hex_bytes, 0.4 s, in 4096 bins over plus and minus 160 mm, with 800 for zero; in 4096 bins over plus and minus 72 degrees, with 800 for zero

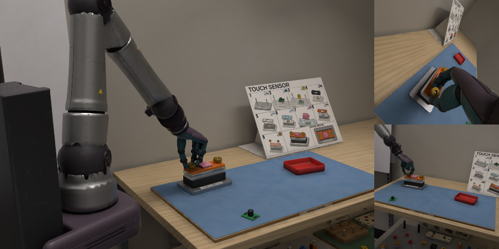R 4 470 1267, 0 100 0, 74 0 68, 20, tips 16 29 124, 24 63 125, 6 65 125, -10 42 56, -22 41 51. Base. Camera 571, 0 26 96, 100 1 0

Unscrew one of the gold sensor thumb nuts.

80080780D7FE7FA6E1F307F17FA7FE8008008008008008007F48097F7800800800800800800
